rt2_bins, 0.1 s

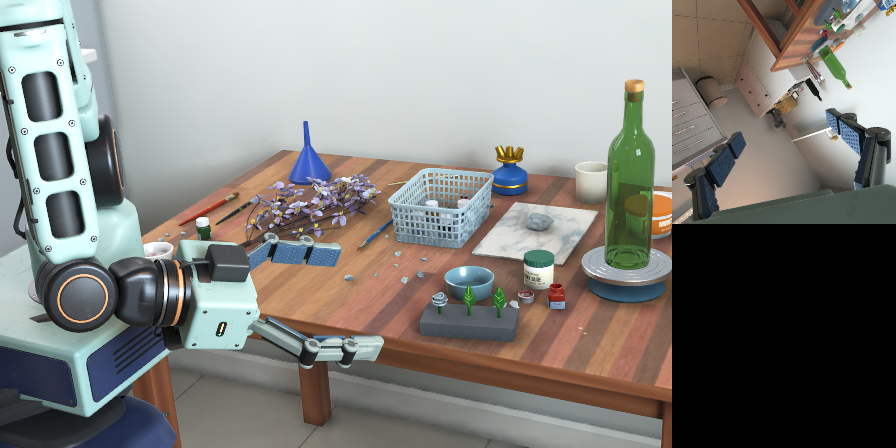R 30 -352 281, 73 -62 -28, 68 66 33, 127. Base. Camera -780 -792 745, 81 45 -38, 46 -88 -7

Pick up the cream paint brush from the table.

0 139 125 132 129 137 142 68 128 128 128
